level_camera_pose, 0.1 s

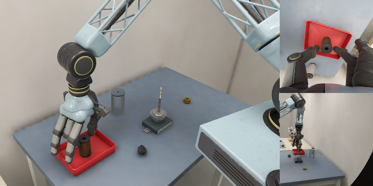R -157 573 626, 0 100 0, -53 0 -85, 44, tips 0 -34 176, 30 97 175, 0 33 178, -30 97 175. Camera 1453, 3 53 85, 100 -5 0
R461643407500600500447500415044t500500500i500500500m500500500r500500500

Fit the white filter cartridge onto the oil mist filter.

R461636407500600500447500415056t500493500i500517490m500506500r500517490
